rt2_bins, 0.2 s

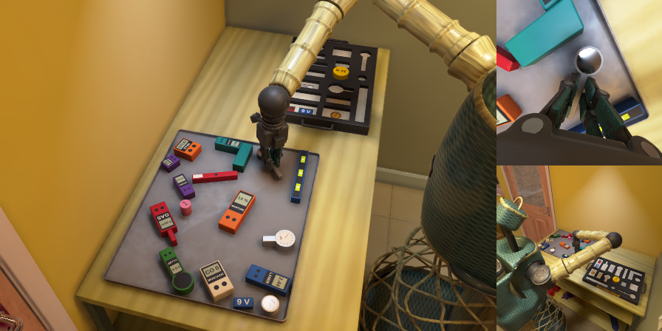R 641 -20 840, 0 1 -100, -67 -74 0, 14. Base. Camera 326 936 1899, 26 -63 -73, -93 -38 0

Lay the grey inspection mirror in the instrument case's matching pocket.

0 127 124 148 128 128 128 233 128 128 128
